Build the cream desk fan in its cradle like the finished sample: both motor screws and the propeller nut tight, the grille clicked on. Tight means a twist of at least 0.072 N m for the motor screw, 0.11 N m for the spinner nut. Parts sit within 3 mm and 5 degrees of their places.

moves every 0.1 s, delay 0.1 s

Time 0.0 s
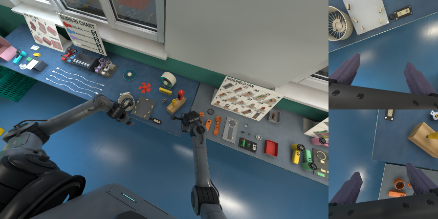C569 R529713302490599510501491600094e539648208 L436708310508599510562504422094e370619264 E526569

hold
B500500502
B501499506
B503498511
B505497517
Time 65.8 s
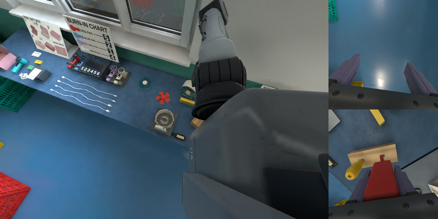C568 R582699338499600502570500572046e546579379 L450706151487599503550504586094e517616106 E414569

R500504500
R500504501
R500504501
R500503500
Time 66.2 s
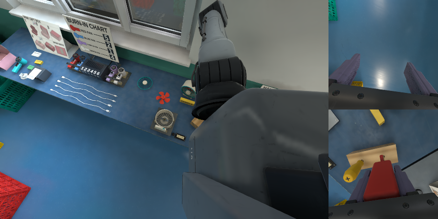C568 R582701338499600502570500572046e546581379 L450706151487599503550504586094e517616106 E414569

hold
hold
hold
R500506500
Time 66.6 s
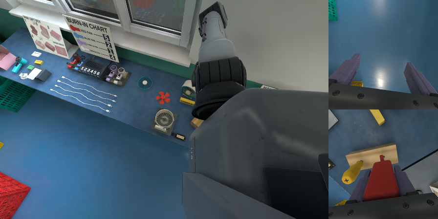C568 R582702338499600502570500572046e547581379 L450706151487599503550504586094e517616106 E414569

R500513500
R500516500
R500516501e500514496
R500515501e499514496
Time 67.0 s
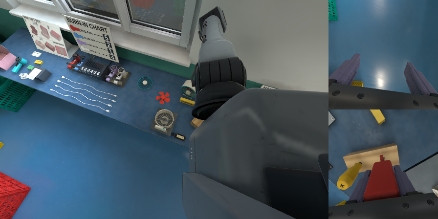C568 R582709338499600502570500571046e547586378 L450706151488599503550504586094e517616106 E414569

R500514500
R500512500
R500509500
R500504500
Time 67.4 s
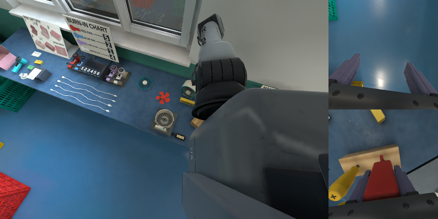C568 R582714338499600502570500571046e547591376 L450706151487599503550504586094e517616106 E414569

hold
R500500501
hold
R500501500500500500516
hold
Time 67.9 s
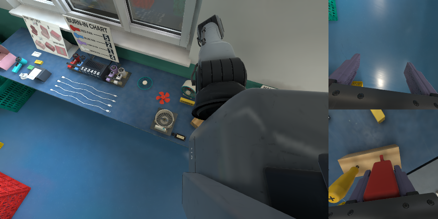C568 R582715338499600501570500571046e547591376 L450706151487599503550504586094e517616106 E414569

hold
hold
hold
hold
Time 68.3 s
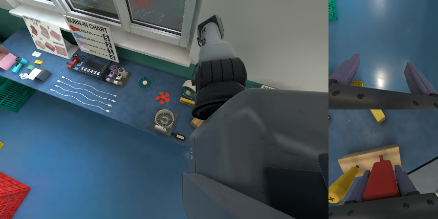C568 R582715338499600501570500572062e547591376 L450706151488599503550504586094e517616106 E414569

R500498500
R500489500
R500479500
R500469501
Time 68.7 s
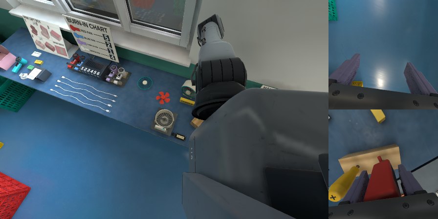C568 R582712338499600502570500572062e547587377 L450706151487599503550504586094e517616106 E414569

R498461501500500501500
R488456506503501503500
R475457513506502506500
R458476521508502509500
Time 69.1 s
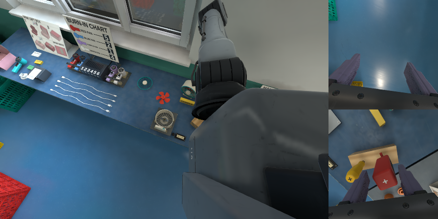C568 R578694340496600505571500571062e544573380 L450706151488599503550503586094e517616106 E414569

R446499527510503510500
R441515527510503510500
R442522527510503510500
R444527527510503509500
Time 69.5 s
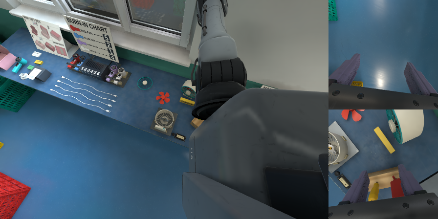C568 R555695351482597519573500568062e542572381 L450706151487599503550504586094e517616106 E414569

R447530526509503508500
R448532525509503508500
R449533525510503508500
R450534524510503508500
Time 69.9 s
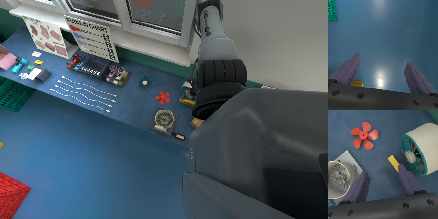C568 R531708363471590534576500564062e541583379 L450706151487599503550504586094e517616106 E414569

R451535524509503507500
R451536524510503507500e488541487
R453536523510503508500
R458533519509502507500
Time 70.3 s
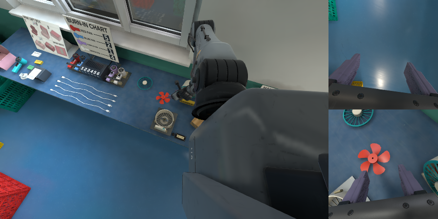C568 R509724373463580548579500561062e537601374 L450706151487599503550504586094e517616106 E414569

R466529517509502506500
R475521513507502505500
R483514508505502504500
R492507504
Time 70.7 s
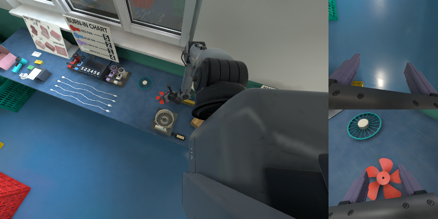C568 R495735380458570558581500558062e534614366 L450706151487599503550504586094e517616106 E414569

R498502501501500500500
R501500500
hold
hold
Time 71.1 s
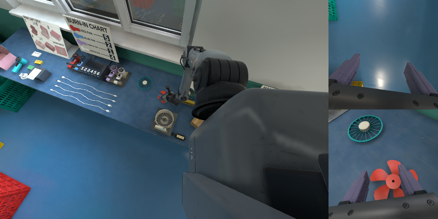C568 R494737381458568559581500558062e533615365 L450706151487599503550504586094e517616106 E414569

hold
R497499509495496496494
R495498519490491492500
R499496531485486487500
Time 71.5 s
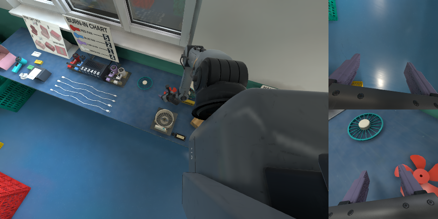C568 R493737383458573554579500562062e533609369 L450706150488599503550504586094e517616106 E414569

R510498532480483481500
R526499528479482477500
R539501519480481476500
R544505505483483477500
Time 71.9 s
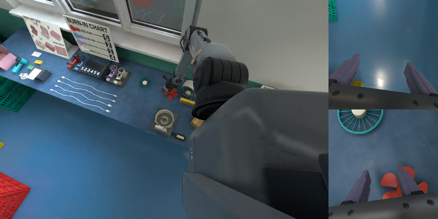C568 R500736395473594522560499580056e532595376 L450706151487599503550503586094e517616106 E414569

R540507495487485480500
R529507490491489485500
R519505491494493489500
R509503494497496494500
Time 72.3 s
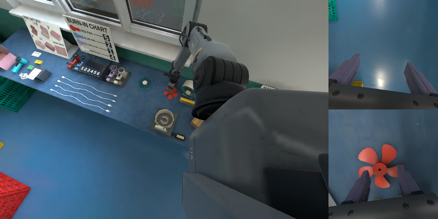C568 R516739394496600501544500590056e530596376 L450706151488599503550504586094e517616106 E414569

R503501498
hold
hold
R493511499
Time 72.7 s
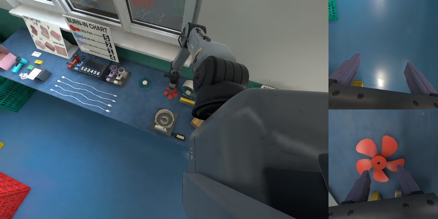C568 R517739393500600500541500591056e530596376 L450706151488599503550504586094e517616106 E414569

R487521498
R490524496
R497520499
R501511501
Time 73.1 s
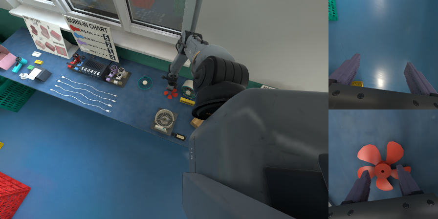C568 R513748392500600500541501591056e527607371 L450706151487599503550504586094e517616106 E414569

hold
R500500500
hold
R500500499500500500460
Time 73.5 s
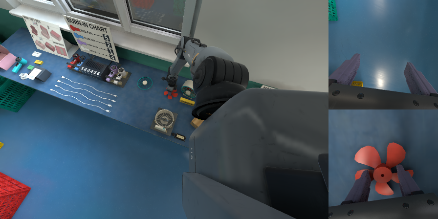C568 R514749392500600500541500591056e527608370 L450706151487599503550504586094e517616106 E414569

R500500500500500500460
R500500501500500500460
hold
R500500500500500500460
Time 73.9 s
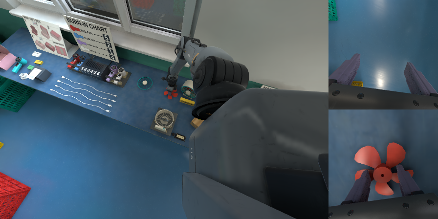C568 R514749392500600500541500591045e527608370 L450706151488599503550504586094e517616106 E414569

R500500500500500500462
R500498499
R500490497
R498480494
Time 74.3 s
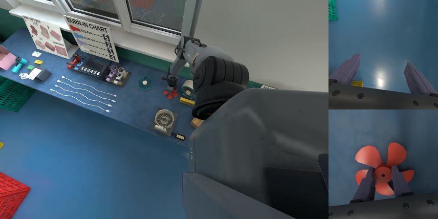C568 R514749391500600500541500591036e527605371 L450706151488599503550504586094e517616106 E414569

R495470482
R492465468
R490466456
R489470450
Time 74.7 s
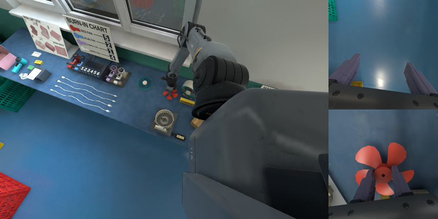C568 R511735381500600500541500591036e530590378 L450706151488599503550503586094e517616106 E414569

R488475446
R487479444
R487484443
R487488442e490509497
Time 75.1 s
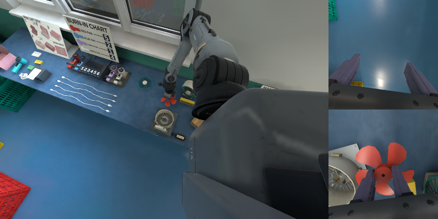C568 R506724357499600500541500591036e530586379 L450706151488599503550504586094e517616106 E414569

R487495441e485517494
R486501443
R489510450
R492516461
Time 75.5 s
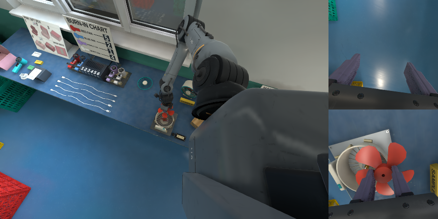C569 R501727329500600500542500591036e525600372 L450709148488599503551504586094e517620103 E414569

R496519478
R499517494
R500510501
hold
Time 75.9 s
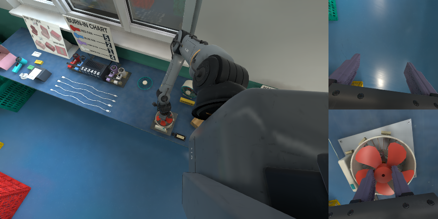C569 R500734322500600500542500591036e522607368 L450709148488599503551504586094e517620103 E414569

hold
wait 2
R500500500
R500501499
R500503499
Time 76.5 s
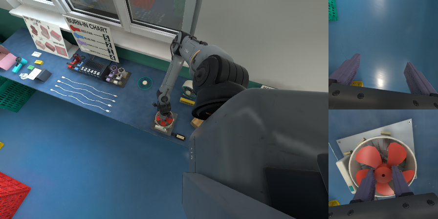C569 R500735321500600500542500591036e522607368 L450710148488599503551504586094e517620103 E414569

R500505500
R500505500
R500505499
R500506499
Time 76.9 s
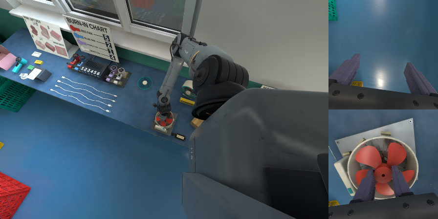C569 R500737321500600500542500591036e522609367 L450709148488599503551504586094e517620103 E414569

R500506500
R500505501
R500505501
R499505500
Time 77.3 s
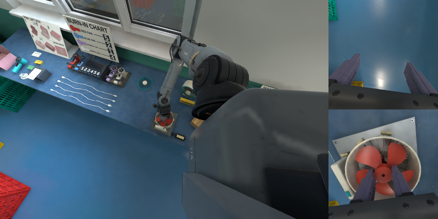C569 R500739321500600500542501591036e521610366 L450709148488599503551504586094e517620103 E414569

R500505500
R500505500
R500505500
R500505500
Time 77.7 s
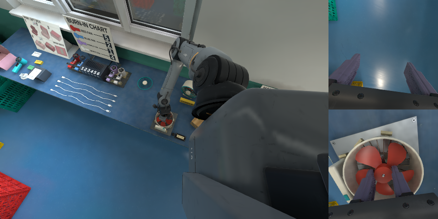C569 R499742321500600500542500591036e521612365 L450709148488599503551504586094e517620103 E414569

R500505500
R500503500
R500500500
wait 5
R500500500500500500516
hold
hold
